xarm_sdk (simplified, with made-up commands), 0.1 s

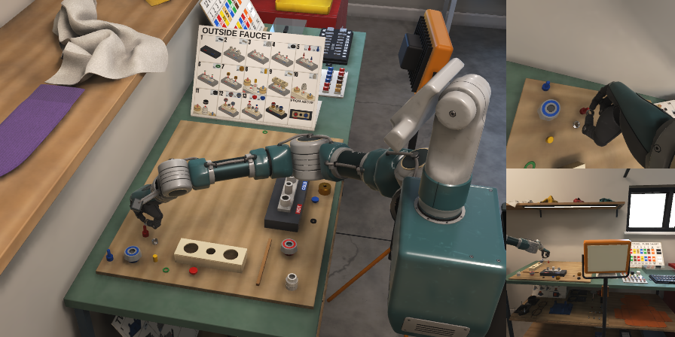R 701 -278 74, 1 -1 -100, 88 -47 2, 4, tips 18 33 106, 18 59 108, 7 45 63, -10 43 56, -22 41 51. Base. Camera 174 823 1152, 18 -78 -60, -97 -22 0
arm.set_servo_cartesian([701.0, -278.4, 73.7, 179.1, 0.4, 61.7])
arm.set_gripper_position(34)
arm.move_thumb(17.8, 32.9, 106.4)
arm.move_index(18.2, 58.8, 108.1)
arm.move_middle(6.5, 44.7, 62.5)
arm.move_ring(-10.1, 43.2, 55.8)
arm.move_little(-21.8, 41.5, 51.1)
base.move(0.0, 0.0, 0.0)

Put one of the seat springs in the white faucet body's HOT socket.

arm.set_servo_cartesian([655.7, -294.2, 67.9, 179.5, 0.8, 51.7])
arm.set_gripper_position(0)
arm.move_thumb(17.8, 37.6, 103.8)
arm.move_index(19.3, 51.9, 104.7)
arm.move_middle(6.5, 44.8, 63.3)
arm.move_ring(-10.2, 43.5, 55.5)
arm.move_little(-21.4, 41.5, 51.1)
